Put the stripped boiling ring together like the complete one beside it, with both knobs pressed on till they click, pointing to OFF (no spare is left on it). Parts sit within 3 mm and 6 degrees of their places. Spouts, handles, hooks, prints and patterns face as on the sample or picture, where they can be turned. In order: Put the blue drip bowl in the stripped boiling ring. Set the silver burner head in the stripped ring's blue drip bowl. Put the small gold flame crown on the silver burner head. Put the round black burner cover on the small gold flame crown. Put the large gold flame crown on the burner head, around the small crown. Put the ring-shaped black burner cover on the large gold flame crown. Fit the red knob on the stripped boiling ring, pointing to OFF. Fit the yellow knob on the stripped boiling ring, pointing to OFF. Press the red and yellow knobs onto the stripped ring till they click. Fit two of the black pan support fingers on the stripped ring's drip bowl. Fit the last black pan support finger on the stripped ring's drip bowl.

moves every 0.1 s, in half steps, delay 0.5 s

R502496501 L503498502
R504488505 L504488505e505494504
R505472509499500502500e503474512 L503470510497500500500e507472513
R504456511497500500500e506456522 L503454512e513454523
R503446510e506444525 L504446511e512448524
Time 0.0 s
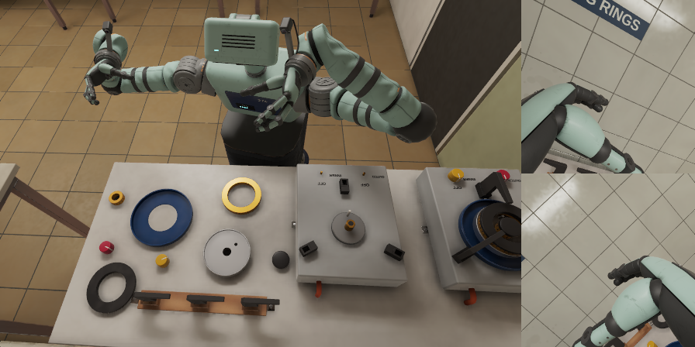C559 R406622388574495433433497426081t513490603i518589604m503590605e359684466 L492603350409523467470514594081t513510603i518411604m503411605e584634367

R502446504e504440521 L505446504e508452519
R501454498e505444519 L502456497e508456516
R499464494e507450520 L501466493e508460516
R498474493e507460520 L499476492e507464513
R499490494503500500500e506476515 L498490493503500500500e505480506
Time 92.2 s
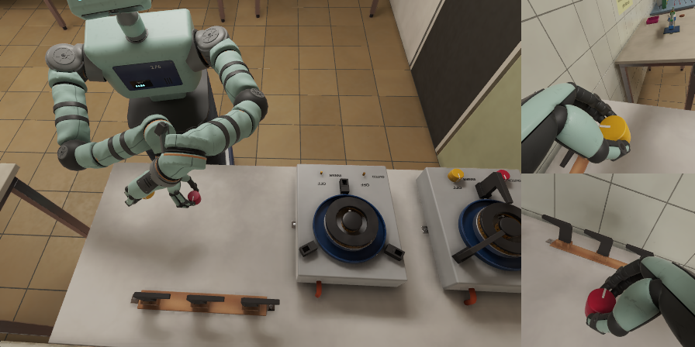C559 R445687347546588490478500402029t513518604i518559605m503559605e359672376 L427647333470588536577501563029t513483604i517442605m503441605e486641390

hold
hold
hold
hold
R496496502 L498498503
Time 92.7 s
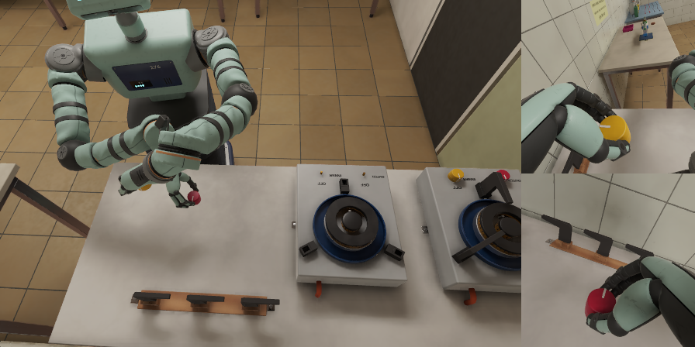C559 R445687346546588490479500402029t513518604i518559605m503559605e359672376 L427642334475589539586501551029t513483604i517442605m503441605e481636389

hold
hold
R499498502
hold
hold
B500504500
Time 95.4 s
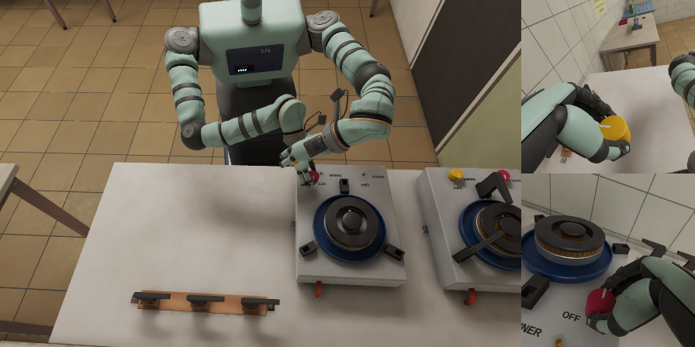C559 R534687362546588490478500403029t513518604i518559605m503559605e445672392 L517642351476588540586501551029t513483604i517442605m503441605e567636404

B498530499
Rt502516496i500489497 B499523499
B499515500
B500507500
hold
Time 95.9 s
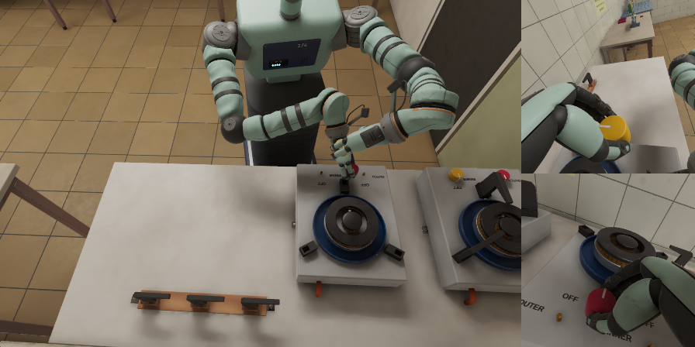C559 R562687368546588489478500403029t513518604i518559605m503559605e474672397 L545642356476588540586501550029t513483604i517442605m503441605e596636409

hold
hold
hold
hold
hold
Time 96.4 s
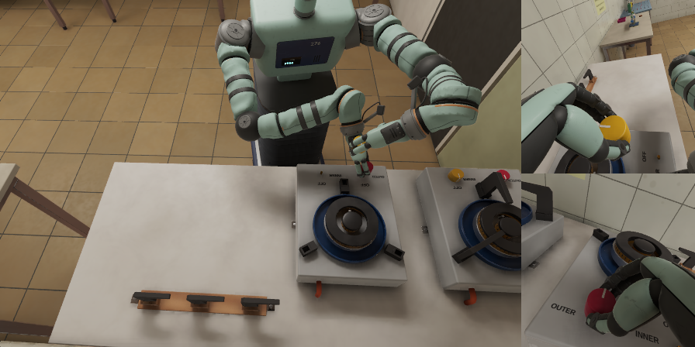C559 R571687369546588489477500403028t513518604i518559605m503559605e485672399 L553642357476589540586501550029t513483604i517442605m503441605e607636411

hold
hold
R501508506500498497500
R504518508502498494500
R504518505
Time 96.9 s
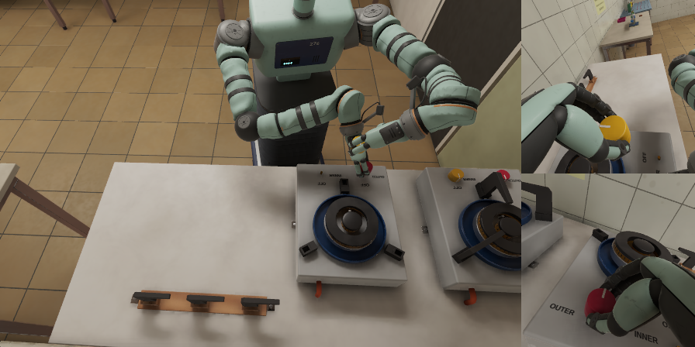C559 R571687369546588489477500403028t513518604i518559605m503559605e485672399 L553642357476589540586500550029t513483604i517442605m503441605e607636411

R502516504
R500514503
R498510503
R498510503
R499510502
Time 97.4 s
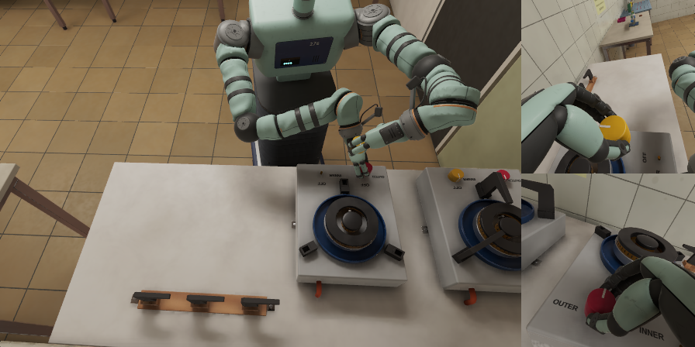C559 R571690370548587491478501402028t513518604i518559605m503559605e484674400 L553642357476589540586500550029t513483604i517442605m503441605e607636411

hold
R498498503
hold
hold
Rt501508499i499495499m500497500
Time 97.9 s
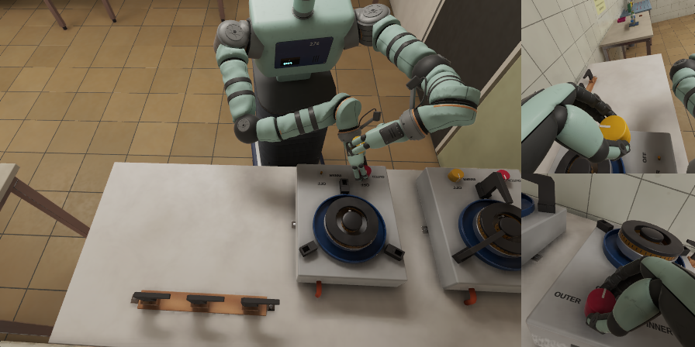C559 R572694370548587491478501402028t513518604i518559605m503559605e484677401 L553642357476589540586500550029t513483604i517442605m503441605e607636411

Rt499500500i500499500m500499500
Rt500499500i500501500m500501500
Rt500499500i500502500m500502500
Rt500498500i500502500m500503500
Rt500498500i500503500m500503500
Rt499494500i500506500m500507500
Rt499496500
hold
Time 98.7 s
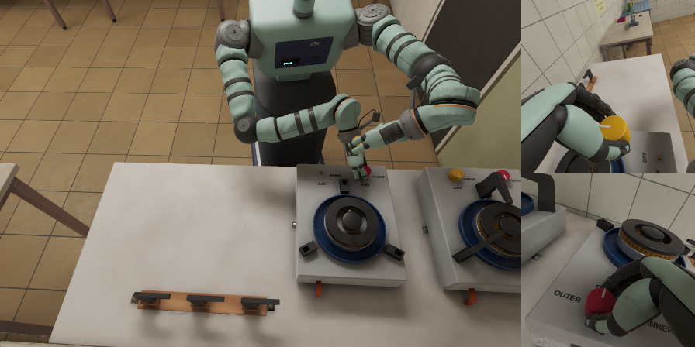C559 R571695370548587491478501402031t514516604i518561605m503560605e484677401 L553642357476589540586500550029t513483604i517442605m503441605e607636411

hold
R499492502
R499482502
R498470503
R498462503
R488462516500496500500 L494512508
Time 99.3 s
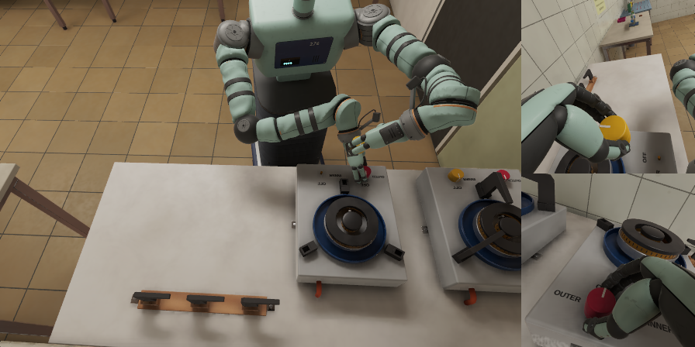C559 R571695370548587491478502402043t513511605i518567605m503567605e484677401 L553642357476589540586500550029t513483604i517442605m503441605e607636411

R468466536500492500500 L488536516
R451468553500490500500e453500492 L479560524498498499500
R442466562500488500500e448496492 L474580530500498497500
R440466565500486500500e446494494 L473588532500498497500
R440466568502486501500 L471590531
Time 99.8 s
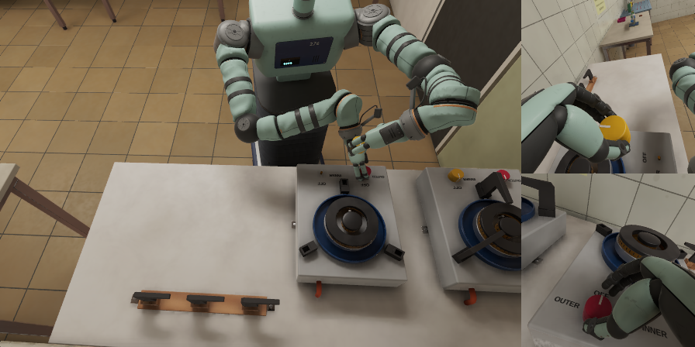C559 R571690370548587491478502402044t513511605i518567605m503568605e485675400 L553642357476589540586500550029t513483604i517442605m503441605e607636411

R440466568502486501500 L471592531500498500500
R440466568502486501500 L473590532501498498500
R446470560502486501500 L474582530500498497500
R455474549502488501500 L478570526
R470482535 L485546516
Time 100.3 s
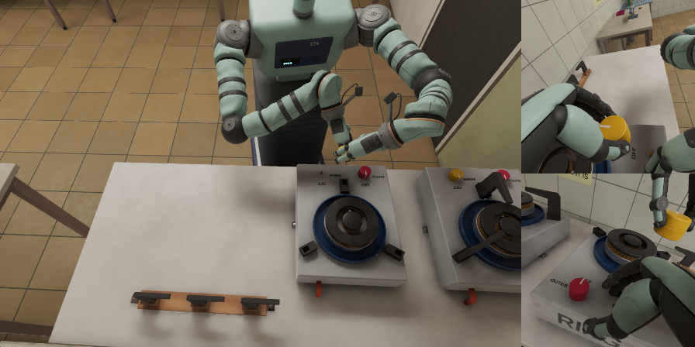C559 R559681383550587495488501401044t513511605i518567605m503568605e473674398 L547661363477589539586499552029t513483604i517442605m503441605e615651413

R487490517 L494518508
hold
hold
R500498503500498500500
hold
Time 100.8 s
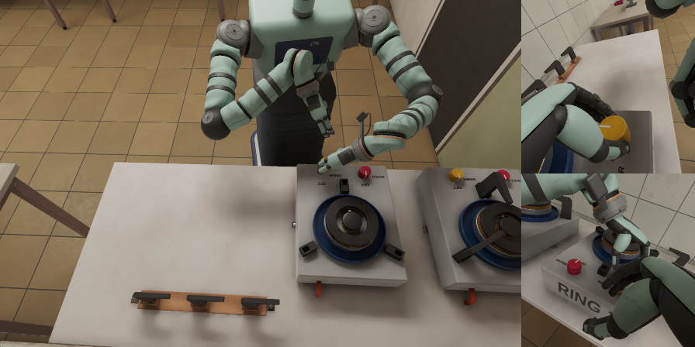C559 R544673399550587501501501400044t513511605i518567605m503568605e460665396 L540685371478590538585498553029t513483604i517442605m503441605e617667416

hold
hold
R500496503
R502494504 L502496501
hold
